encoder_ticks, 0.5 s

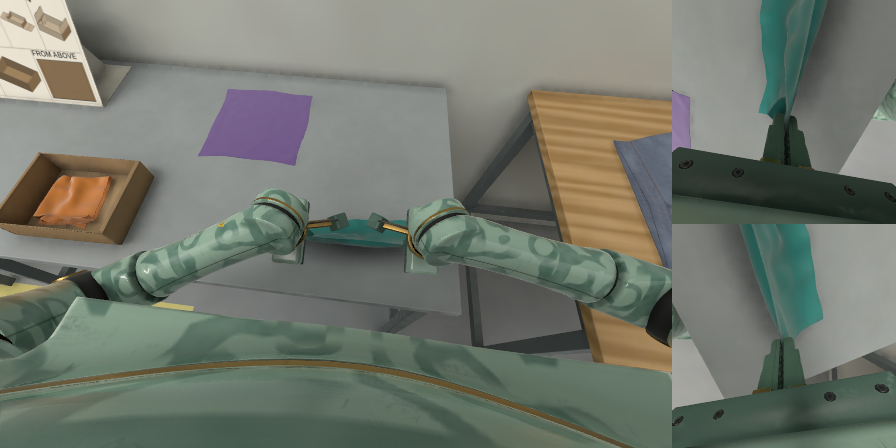R joints 43 35 -78 122 62 -111 24, 357 -113 857, 31 1 -95, 95 2 31, 2. L joints 22 27 -57 123 54 -121 15, 352 109 857, 34 -1 -94, -94 -1 -34, 3. Torso joints 383. Base. Head 7 63. Camera 114 7 1399, 45 5 -89, 12 -99 0
2539,2444,1161,3438,2758,788,2324,2,2302,2358,1401,3450,2666,667,2214,3,383,0,0,2048,2126,2765

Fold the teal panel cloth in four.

2629,2439,1198,3475,3049,651,2420,0,2395,2340,1433,3492,3049,393,2440,0,384,0,0,2048,2126,2765
